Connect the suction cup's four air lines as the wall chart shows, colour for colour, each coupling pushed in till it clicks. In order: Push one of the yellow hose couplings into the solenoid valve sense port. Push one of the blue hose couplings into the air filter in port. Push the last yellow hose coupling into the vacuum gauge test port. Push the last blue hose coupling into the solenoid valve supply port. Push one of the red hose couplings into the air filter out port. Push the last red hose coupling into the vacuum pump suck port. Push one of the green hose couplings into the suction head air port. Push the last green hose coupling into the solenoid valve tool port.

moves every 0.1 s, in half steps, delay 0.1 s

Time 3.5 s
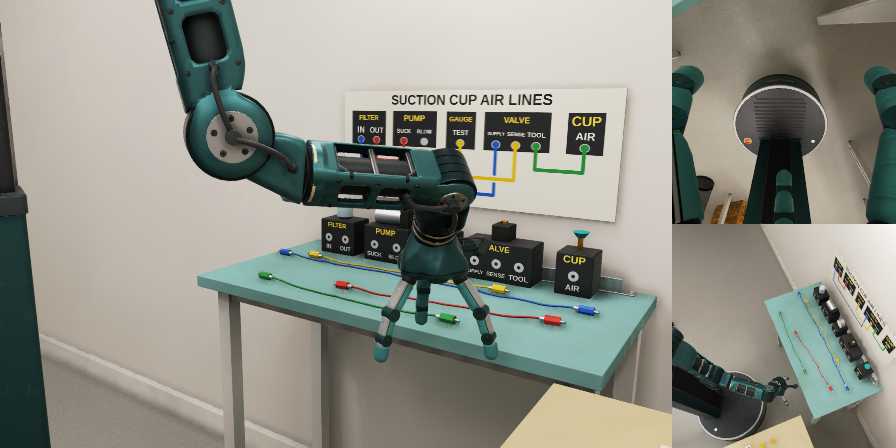C512 R533582450501600501503501400148t500416653i573542653m427542653e472509414

hold
R504496499499494496500
R509488497496486489500
R512482498493474481500
R517476497492466476500
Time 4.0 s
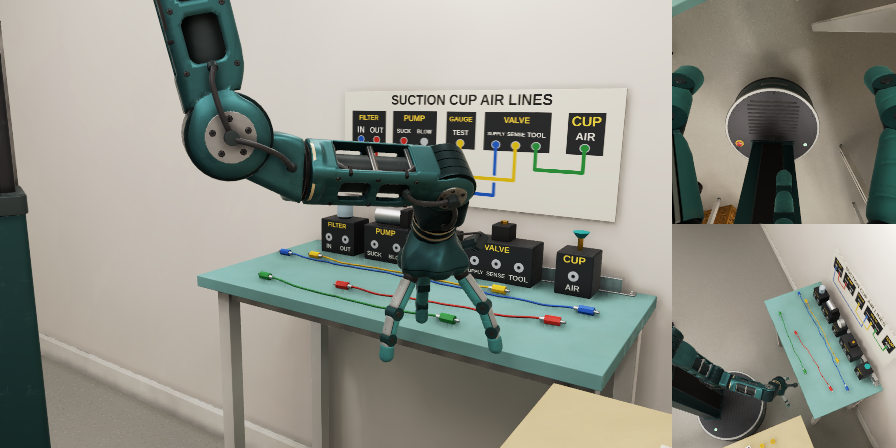C512 R535580450509600499513498401148t500416653i573542653m427542653e471510414

R521470497490458472500
R522466500489452468500
R522462504487448466500
R519460505487448466500
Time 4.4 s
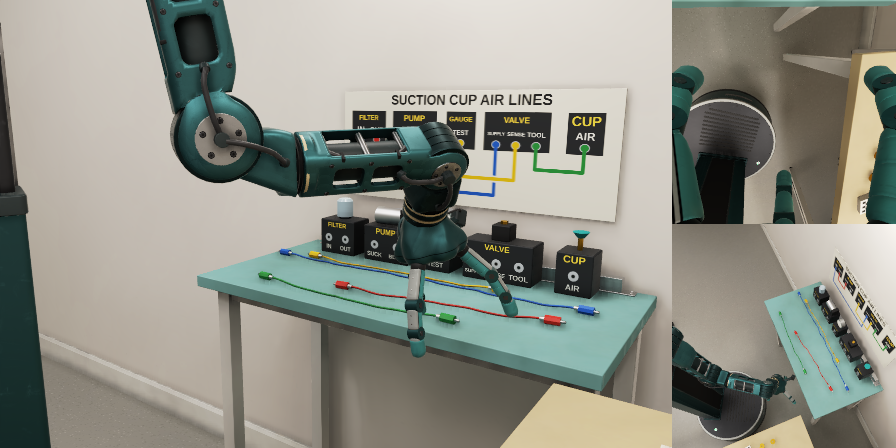C512 R540574450529596498540486409148t500416653i573542653m427542653e469510414

R517458509487448467500
R514458510487448467500
R512456514485448467500
R508454515485448469500
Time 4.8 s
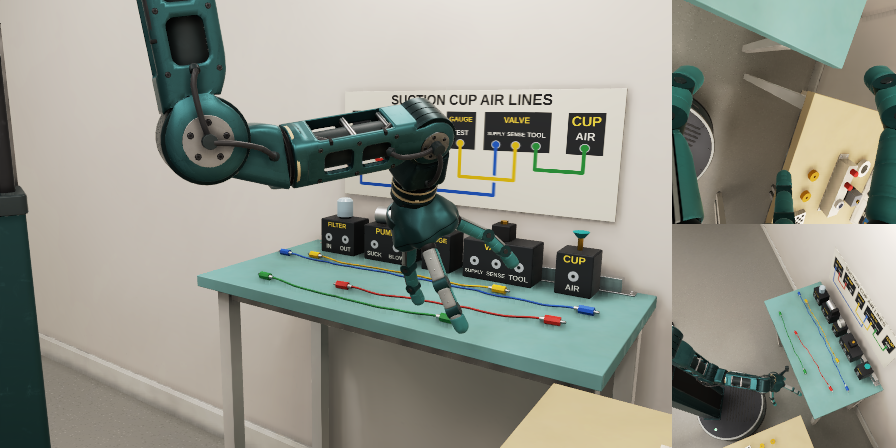C512 R544563452554584507567462436148t500416653i573542653m427542653e464510413

R501454516484448471500
R497454518484446471500
R491456519484446473500
R487456520484446473500
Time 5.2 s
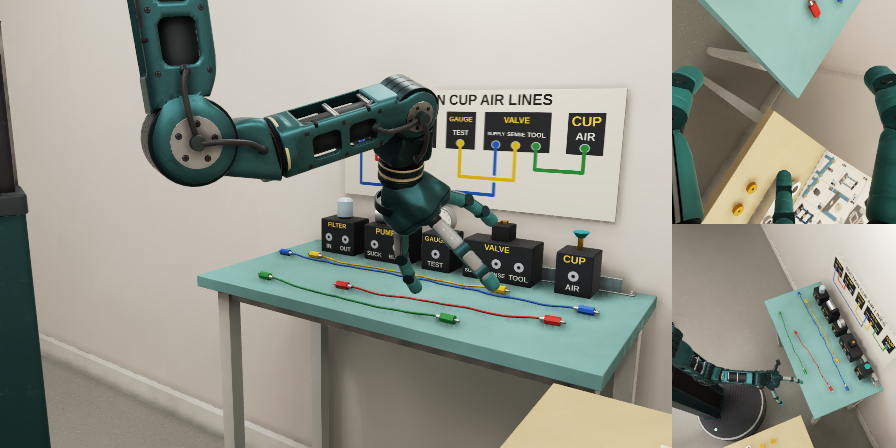C512 R544553457565573522576441471148t500416653i573542653m427542653e461511412

R483456519484446473500
R477458518482444475500
R471460516482444477500
R467460513481446479500
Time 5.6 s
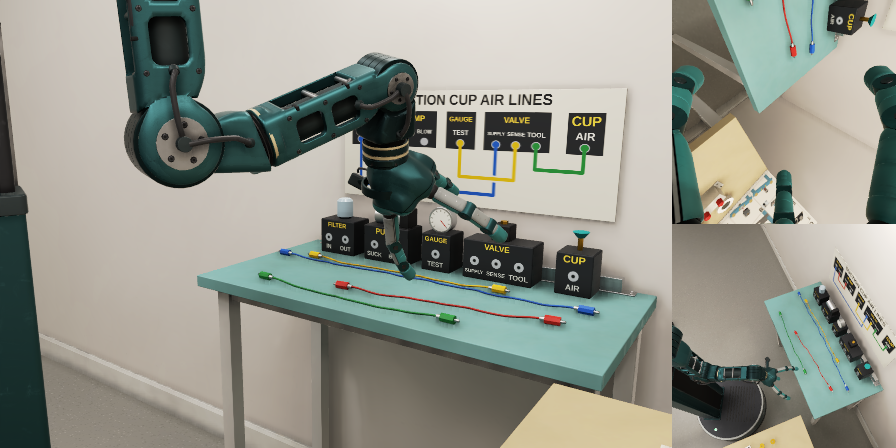C512 R539544461565564540567426510148t500416653i573542653m427542653e457511410

R464464510481448481500
R462470508483452481500
R465474504484458485500
R469478503486464488500
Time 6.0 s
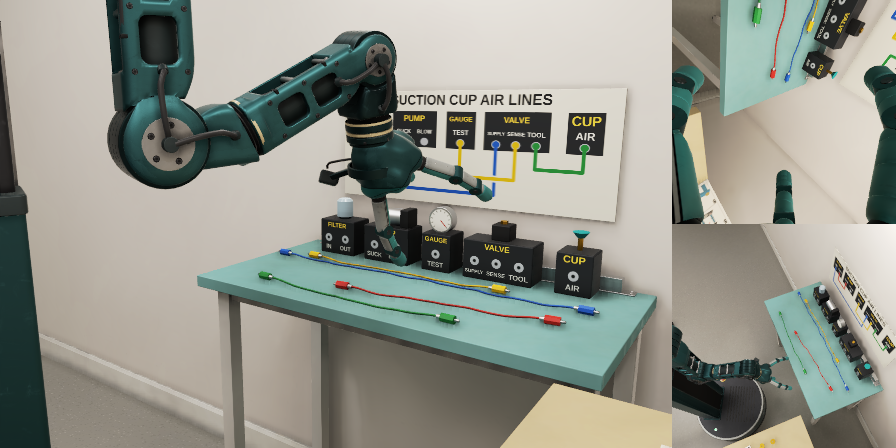C512 R532537463558562553550422538148t500416653i573542653m427542653e455511408

R475484502489472490500
R480490501491478494500
R488494498494488497500
R496496499498496498500
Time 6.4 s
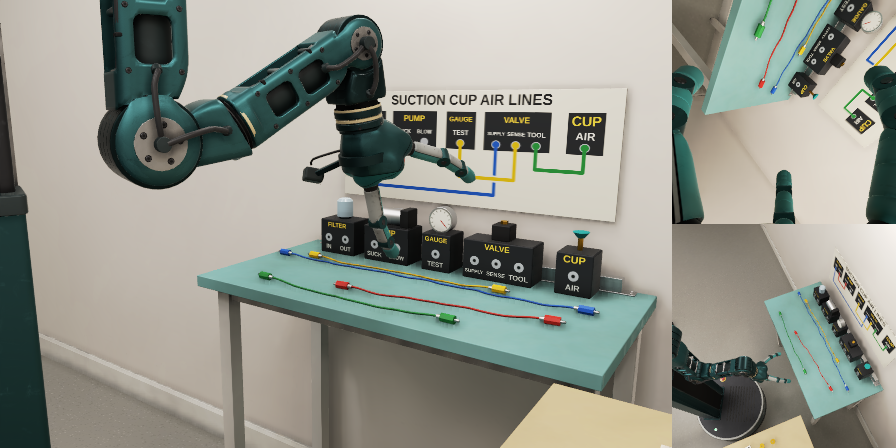C512 R527534463550564559536423553148t500416653i573542653m427542653e453511407

hold
R500500500500500500500
hold
B501500504
B502500514
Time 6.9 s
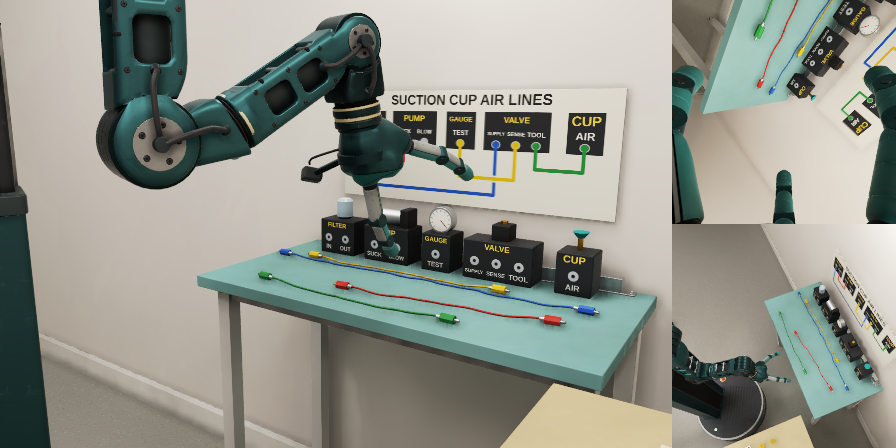C512 R527534463550563559535423553148t500416653i573542653m427542653e453511407

B504500528
R500500502 B506500542
B508500553
R499502504 B510501563
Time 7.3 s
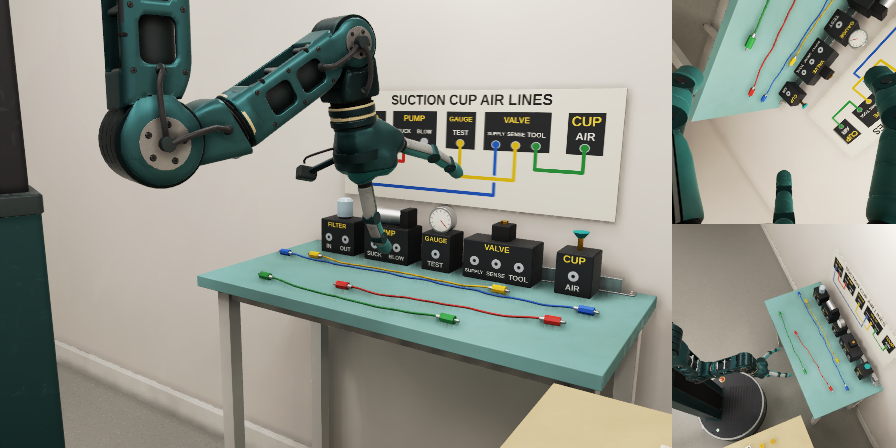C512 R522534472544563563530423556148t500416653i573542653m427542653e454511410

B511501570
B512501574
B512501576
R498498500500498500500 B512501576
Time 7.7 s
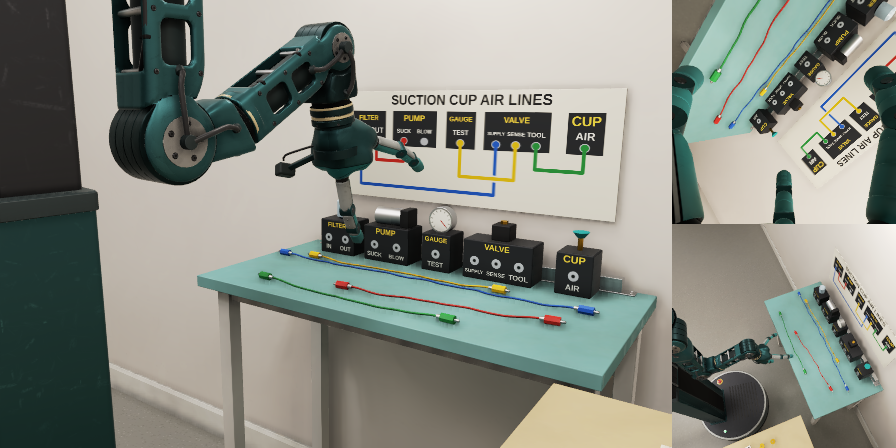C512 R509534491530563571518423561148t500416653i573542653m427542653e455511416

B511501572
R500500500500500500500 B510501565
B509501557
R500500498 B507500546
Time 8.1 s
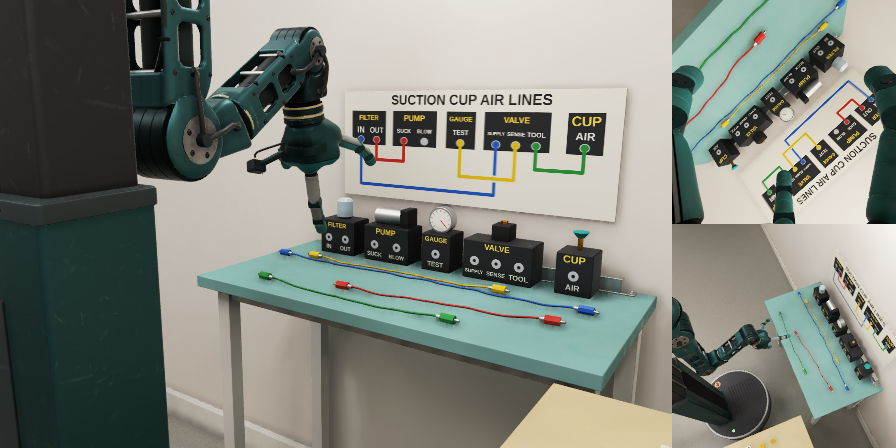C512 R494534504516564575506423564148t500416653i573542653m427542653e455511420

B505500534
B503500520
R502498498 B503500508
B509500498
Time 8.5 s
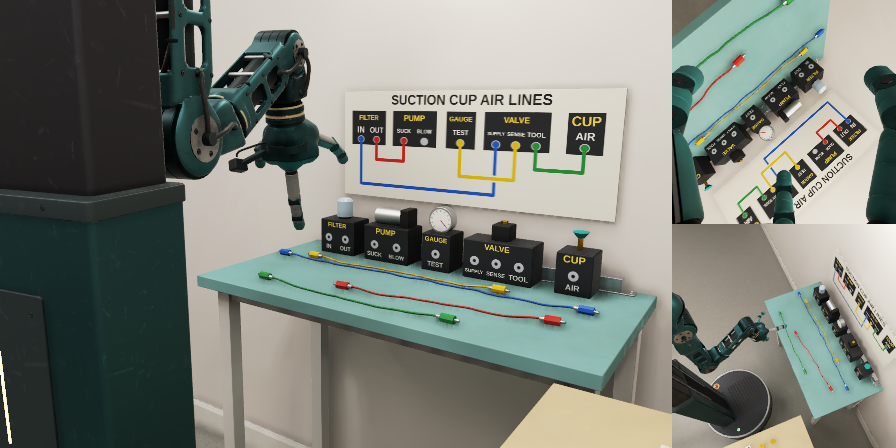C512 R484534511508564577499423564148t500416653i573542653m427542653e455511423

R502500500 B522500493
B535500490
B547500487
B556499485
